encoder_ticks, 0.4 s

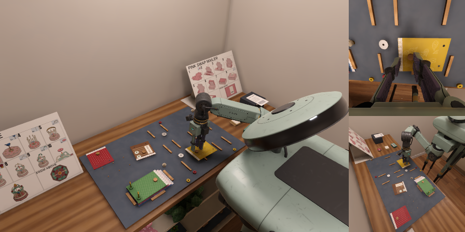R joints 86 106 -61 124 -57 100 47, 542 -92 889, 0 8 -100, -1 -100 -8, 30. Torso joints 500. Base. Camera -26 522 1685, 62 -51 -60, -64 -77 1
3029,3250,1357,3463,1405,3187,2585,30,500,0,0,2048

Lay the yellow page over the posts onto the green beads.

3045,3252,1350,3456,1401,3186,2564,30,499,0,0,2048
